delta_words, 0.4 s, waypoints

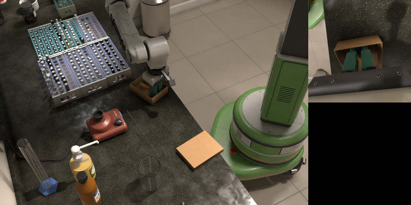R -45 963 916, -7 100 5, -69 -1 -73, 14. Camera 984, -4 74 67, 100 5 0

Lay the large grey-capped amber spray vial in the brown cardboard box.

R right 0 tipaway 0 open 15
